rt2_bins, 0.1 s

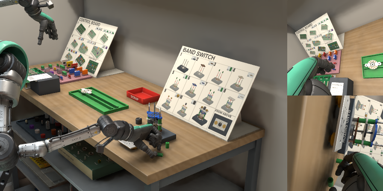R 200 -721 854, 8 -81 -57, 100 9 0, 15, tips 18 26 106, 18 67 108, 6 44 73, -10 41 62, -22 40 57. L 506 -67 1127, 0 0 -100, -100 0 0, 96, tips 15 12 123, 21 -106 124, 4 -106 125, -13 -107 122, -28 -104 102. Base. Camera -989 -1151 1525, 87 36 -34, 39 -92 1

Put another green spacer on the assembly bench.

0 128 131 134 130 129 128 217 128 128 128 128 128 128 128 128 129 128 128 128 128 128 128 128 128 128 128 128 128 0 128 128 128 128 128 128 128 128 128 128 128 128 128 128 128 128 128 128
